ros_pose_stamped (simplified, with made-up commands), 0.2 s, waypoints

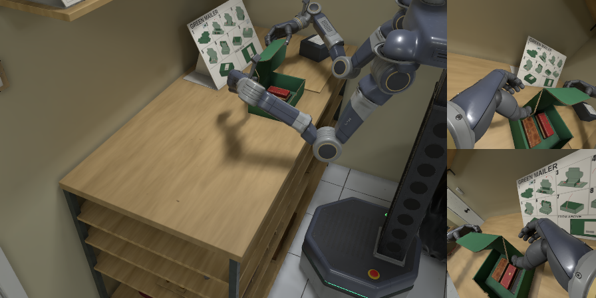R 557 -187 1004, -13 89 -43, 99 13 -2, 46, tips 15 16 124, 21 76 125, 4 77 125, -12 78 122, -28 80 109. L 562 120 1006, -7 -91 -41, -100 8 -1, 46, tips 15 -16 124, 21 -77 126, 4 -77 125, -13 -78 122, -28 -80 109. Base. Camera 68 1361 1762, 33 -70 -64, -90 -43 0
right_pose: {position: {x: 0.5570, y: -0.1865, z: 1.0036}, orientation: {x: -0.561, y: -0.632, z: -0.347, w: 0.407}}
right_gripper: {position: 0.0456}
right_thumb: {thumb_x: 0.0151, thumb_y: 0.0163, thumb_z: 0.1241}
right_index: {index_x: 0.0213, index_y: 0.0764, index_z: 0.1248}
right_middle: {middle_x: 0.0041, middle_y: 0.0775, middle_z: 0.1252}
right_ring: {ring_x: -0.0125, ring_y: 0.0776, ring_z: 0.1216}
right_little: {little_x: -0.0277, little_y: 0.0801, little_z: 0.1090}
left_pose: {position: {x: 0.5616, y: 0.1199, z: 1.0058}, orientation: {x: 0.569, y: -0.619, z: 0.369, w: 0.396}}
left_gripper: {position: 0.0456}
left_thumb: {thumb_x: 0.0152, thumb_y: -0.0165, thumb_z: 0.1244}
left_index: {index_x: 0.0210, index_y: -0.0772, index_z: 0.1256}
left_middle: {middle_x: 0.0042, middle_y: -0.0769, middle_z: 0.1255}
left_ring: {ring_x: -0.0125, ring_y: -0.0779, ring_z: 0.1215}
left_little: {little_x: -0.0277, little_y: -0.0800, little_z: 0.1093}
base: {forward: 0.0000, left: 0.0000, turn_left: 0.000}

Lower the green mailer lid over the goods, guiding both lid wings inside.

right_pose: {position: {x: 0.5434, y: -0.1623, z: 0.9996}, orientation: {x: -0.524, y: -0.667, z: -0.311, w: 0.429}}
right_gripper: {position: 0.0455}
right_thumb: {thumb_x: 0.0145, thumb_y: 0.0165, thumb_z: 0.1241}
right_middle: {middle_x: 0.0041, middle_y: 0.0779, middle_z: 0.1251}
right_ring: {ring_x: -0.0125, ring_y: 0.0775, ring_z: 0.1216}
right_little: {little_x: -0.0276, little_y: 0.0801, little_z: 0.1094}
left_pose: {position: {x: 0.5602, y: 0.1063, z: 1.0048}, orientation: {x: 0.547, y: -0.643, z: 0.336, w: 0.417}}
left_thumb: {thumb_x: 0.0148, thumb_y: -0.0170, thumb_z: 0.1245}
left_index: {index_x: 0.0210, index_y: -0.0773, index_z: 0.1256}
left_middle: {middle_x: 0.0045, middle_y: -0.0772, middle_z: 0.1254}
left_ring: {ring_x: -0.0125, ring_y: -0.0777, ring_z: 0.1215}
left_little: {little_x: -0.0276, little_y: -0.0799, little_z: 0.1093}
base: {forward: -0.0001, left: 0.0002, turn_left: 0.000}
